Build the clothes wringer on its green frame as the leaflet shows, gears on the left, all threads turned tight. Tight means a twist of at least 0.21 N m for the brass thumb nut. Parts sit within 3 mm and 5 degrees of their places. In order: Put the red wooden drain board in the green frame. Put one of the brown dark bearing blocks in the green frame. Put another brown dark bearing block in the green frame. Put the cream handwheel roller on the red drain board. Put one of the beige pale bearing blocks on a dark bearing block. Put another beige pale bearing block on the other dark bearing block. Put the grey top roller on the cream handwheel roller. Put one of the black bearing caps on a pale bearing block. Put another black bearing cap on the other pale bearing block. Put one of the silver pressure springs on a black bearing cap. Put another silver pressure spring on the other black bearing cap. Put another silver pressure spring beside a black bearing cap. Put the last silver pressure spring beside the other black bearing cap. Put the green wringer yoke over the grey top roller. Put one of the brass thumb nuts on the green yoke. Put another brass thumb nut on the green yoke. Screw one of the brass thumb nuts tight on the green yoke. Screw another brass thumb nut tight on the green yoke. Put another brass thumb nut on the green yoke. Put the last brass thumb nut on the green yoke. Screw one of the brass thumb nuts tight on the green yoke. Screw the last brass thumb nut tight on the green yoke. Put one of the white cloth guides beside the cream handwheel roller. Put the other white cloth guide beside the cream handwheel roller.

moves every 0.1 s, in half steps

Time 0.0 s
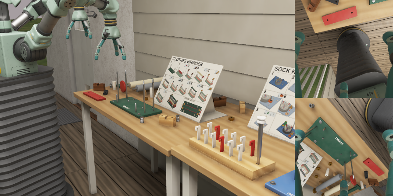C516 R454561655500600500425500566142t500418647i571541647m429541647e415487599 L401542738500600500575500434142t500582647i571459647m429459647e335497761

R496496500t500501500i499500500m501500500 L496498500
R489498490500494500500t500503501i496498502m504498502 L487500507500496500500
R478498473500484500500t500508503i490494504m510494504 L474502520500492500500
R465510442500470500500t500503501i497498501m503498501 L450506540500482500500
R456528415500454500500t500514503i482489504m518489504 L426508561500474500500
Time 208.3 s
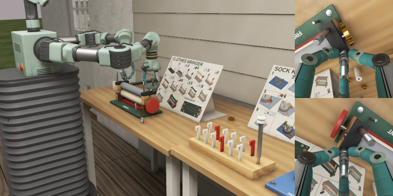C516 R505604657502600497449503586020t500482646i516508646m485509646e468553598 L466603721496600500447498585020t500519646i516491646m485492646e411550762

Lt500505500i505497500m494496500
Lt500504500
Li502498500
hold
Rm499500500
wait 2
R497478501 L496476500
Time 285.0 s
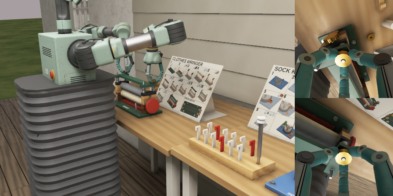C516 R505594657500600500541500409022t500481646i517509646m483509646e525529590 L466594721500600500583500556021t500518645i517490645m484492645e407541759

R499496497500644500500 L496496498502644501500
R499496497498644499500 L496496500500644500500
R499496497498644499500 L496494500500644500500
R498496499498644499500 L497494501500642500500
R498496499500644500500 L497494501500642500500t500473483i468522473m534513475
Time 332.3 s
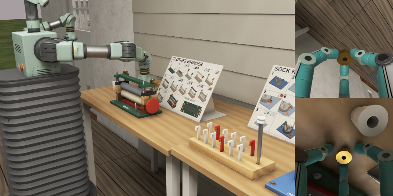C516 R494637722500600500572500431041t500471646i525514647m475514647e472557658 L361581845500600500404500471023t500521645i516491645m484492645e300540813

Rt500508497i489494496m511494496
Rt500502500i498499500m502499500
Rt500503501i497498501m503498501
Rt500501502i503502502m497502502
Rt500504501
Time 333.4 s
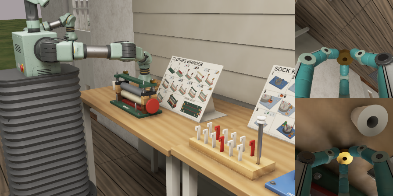C516 R494637722500600500572500431022t500483645i517509645m482510646e472557658 L361581845500600500404500471023t500521645i516491645m484492645e300540813

Rt500510495i482492491m519489490
Rt500509496i484493492m517490491
Lt500481490i486513491
Ri485493493m517491492
Ri485494493m516492492
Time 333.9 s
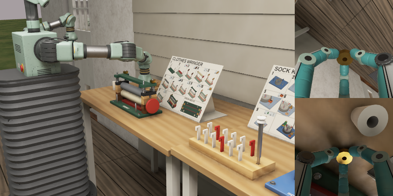C516 R494637722500600500572500431023t500482645i517509646m482509646e472557658 L361581845500600500404500471023t500521645i516491645m484492645e300540813

Rt500509496i486494493
R500498496
Rt500508497i487494494m515492493
hold
Ri487495494m515493493
Rt500508496m514493493
Rt500507497i488496495m513494494
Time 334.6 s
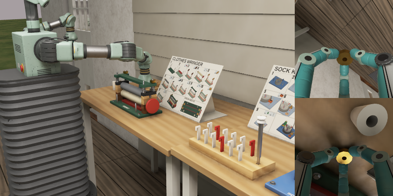C516 R494637722500600500572500431023t500481646i517509646m482509646e472557657 L361581845500600500404500471023t500521645i516491645m484492645e300540813

Ri489496496
R500486496m512494494 L506496488500504500500
R498466495 L519496472500510500500
R501434485502494501500t500506497i489496495m512494495 L538496443500520500500
R502402470502488501500 L559498416502530501500
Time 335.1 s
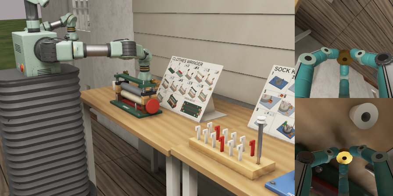C516 R494631721500600500573500432023t500481646i518509646m482509646e472554656 L365581840500600500403500478023t500521645i516491645m484492645e301540813

R504376448499478502500m511494495 L576498391502540501500
R506360431499474502500 L590498373500548500500
R506358413499468502500m513494494 L595498362500552500500t500478489i483515489m517514489
R510364397500466500500i488496495m513493494 L597500359498552499500t500476487i480516486m520515487
R509378381500462500500t500507497m514493493 L598502357500552500500t500474485i477518484m523517484e605480511
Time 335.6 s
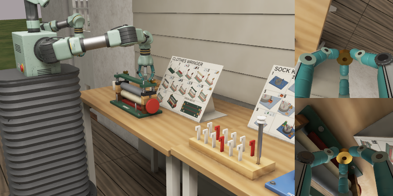C516 R496603705500600500585500448023t500481646i517509646m482509646e474536640 L384581814499600501401499512022t500521645i516492645m484492645e313538816

R512392367500462500500i488495494 L596502356498554499500i478518484m522516484e614478506
R512402358499462502500 L594504355500554500500t500475486i478517484
R514408354499464502500 L594504355498556499500i479517484m521516485
R509420350499462502500 L594504355500556500500
R501436343500460500500t500508497m515493493 L596504356500556500500
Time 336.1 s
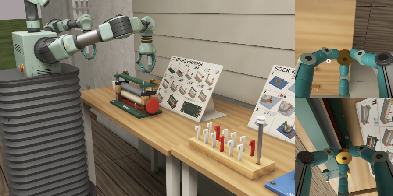C516 R498584676500600501596500473023t500481646i517509646m482509646e469523614 L404583784499600502413498550022t500521645i516492645m484492645e339534815

R490466344500458500500i487495494 L595504358500554500500
R479496352500458500500 L595504358498552499500
R472520378499464502500i488495495 L595506358498550499500
R472530409499472502500 L597506359498548499500
R479524444497482501500t500506497i489496495m513494494 L598506361500546500500
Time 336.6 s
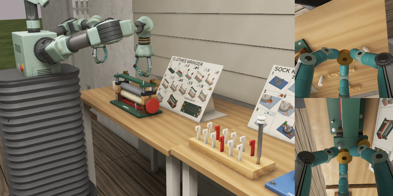C516 R494585649499600502600501499023t500481646i517509646m482509646e460526589 L424584754499600502437498578022t500521645i516492645m484492645e372532804

R487514473498490499500 L599504364500542500500
R493502492498496499500t500505498i490496496 L596504365500540500500
Ri489496495 L596504365500538500500
Rt500507497i488495494m514493493 L594504368498534499500
L590504377498530499500
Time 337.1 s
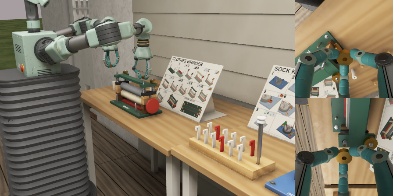C516 R494586647500600501600500502023t500481646i517509646m482509646e458527585 L445586725498600502461497592022t500521645i516492645m484492645e398530780

L576502395499524497500
L557500419501520498500
R496496503 L535498448
L515498474
L504498493498502499500
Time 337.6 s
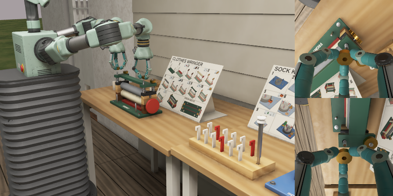C516 R494586647500600501600500502023t500481646i517509646m482509646e458527586 L455586711499600503471497596022t500521645i516492645m484492645e409530763

hold
hold
hold
hold
hold
L495498502
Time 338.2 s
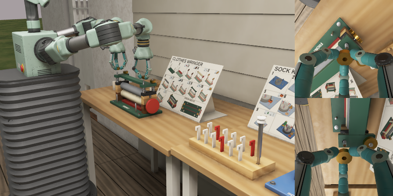C516 R494586647500600501600500502023t500481646i517509646m482509646e458527586 L456587711499600502472498596022t500521645i516492645m484492645e409530763

R496496503 L493498505i480517485m520516486
hold
L494498504
hold
R496496500
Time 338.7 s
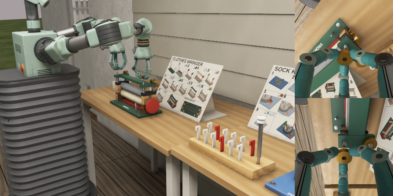C516 R494586647500600501600500502023t500481646i517509646m482509646e458527586 L455587712499600502472498596022t500521645i516492645m484492645e409530764

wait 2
R495498504 L495498502
R495502506 L494500504
R493504510 L493502505498500499500
R490506511 L493504505
R490506511498498499500 L490504506496500498500
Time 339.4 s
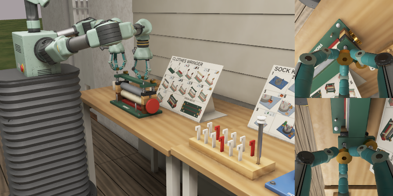C516 R493587648500600501600500502023t500481646i517509646m482509646e459527586 L454587712499600501472498596022t500521645i516492645m484492645e408531765

R490506511 L491504504
R494504508t499507497m515492492 L493504505
R495504504 L495504502
R497506501 L497508501
R496508500 L497510501
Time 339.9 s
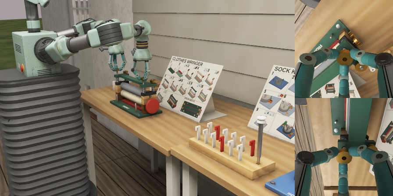C516 R492589650500600500600500503023t500481646i517509646m482509646e459528587 L454589713500600500472500596022t500521645i516492645m484492645e408532766

R496510500 L497512501
R496508500 L496508500
L496504500
hold
hold
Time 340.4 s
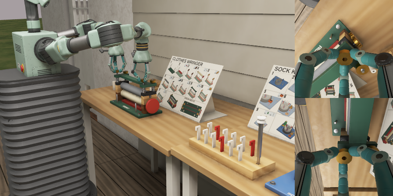C516 R492591650500600500600500503023t500481646i517509646m482509646e460529587 L454591713500600500472500596022t500521645i516492645m484492645e408534767

hold
R497506501t499507497i488494494 L497508501
R497516501500508500500t499510496i484492492m518490490 L497516501499506497500t500470481i476519481m524518482
R497518501500546500500t499517492i476488485m526486483 L497518501498542499500t500467478i471521476m529521477
R499510502500592500500t499519490i473487483m528485481 L496510500500586500500t500466477i470522475m529521476
R499502502500628500500t499519490 L496502500500620500500
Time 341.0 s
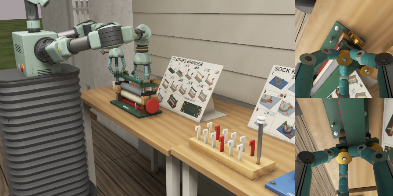C516 R492594650500600500596500473022t500482645i517507645m482509645e460530587 L454594713500600500499500600021t500520645i515491645m484492645e408535767

R499500502500642500500t499518491i474488484 L496500500500634500500t500468478i470523474
R499500502500644500500t499518491 L496500500500636500500
R499500502500646500500t499518491m527484481 L495500502500636500500
R500500500500646500500 L496500503500636500500
R500500500500646500500 L496500503500636500500
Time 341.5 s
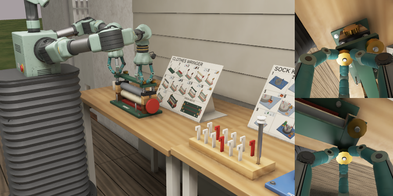C516 R493594650500600500526500403022t500482645i517507645m483509645e461534587 L453594713500600500582500557021t500520644i515491644m484492645e407530767

R500500500500646500500 L496500503500636500500
R500500500500646500500 L496498503500636500500
R500500500500646500500 L498500504500638500500
R498500499500646500500e504510505 L499500502500638500500
R498500499497646501500 L499500502500638500500
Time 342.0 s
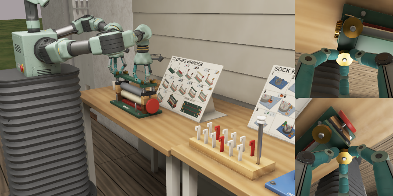C516 R493594650500600501430500429022t500482645i517507645m483509645e461537587 L453594714500600500593500463021t500520644i515491644m484492645e406526766

R499500497499646502500t499518491i473490484m527483481 L499498502500636500500
R499500497499646502500 L499498502500636500500
R496500498500646500500 L499498502500636500500
R496500498498646499500 L500498500500636500500
R496500498498646499500 L500498500500636500500
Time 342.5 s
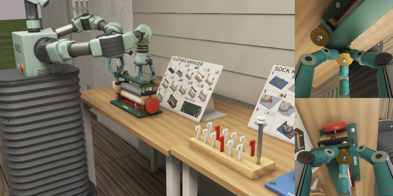C516 R493594649500600500403500525022t500482645i517508645m482509645e461539586 L453594714500600500521500402021t500520644i515491644m484491645e406523765

R496500498500646500500 L500498500500638500500t500469479i471524474m530521475
R496500498500646500500 L500498500500638500500
R496500500500646500500e502512501 L500498500500638500500
R496500500499646502500 L501498498500636500500
R496500500499646502500 L501498498500636500500
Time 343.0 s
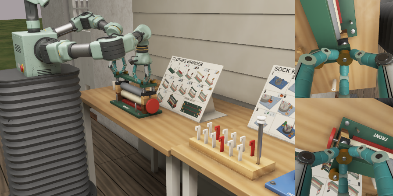C516 R492594649500600500473500596022t500482645i517508645m482509645e462542586 L454594714500600500430500429021t500520644i515491644m484492645e406521763

R496500500499646502500 L499498497500636500500
R497500501500646500500 L499498497500636500500
R496500503500638500500 L499498497500630500500
R497500501500600500500 L498498499500594500500
L498498499i472525474
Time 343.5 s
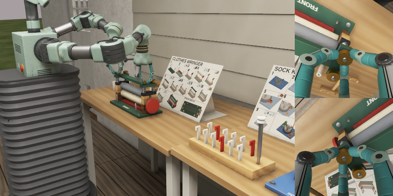C516 R492594649500600501561500580022t500482645i517508645m482509645e462546587 L454594714500600500400500508021t500520644i515491644m484492645e406519763

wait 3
R497496501 L498498499500500500500
Rt499517491i474489484
hold
hold
Rt499515493i478491488m524486485 Lt500472483i474521479m526518480
Rt500506497i490496496m511494495 Lt500488494i489510493m512508493
R498498499t500499500i501500500m500500501 Lt500501500i500500501m500500501
Rt500498500i501501500m499501500 Lt500502500i501499500m499499500
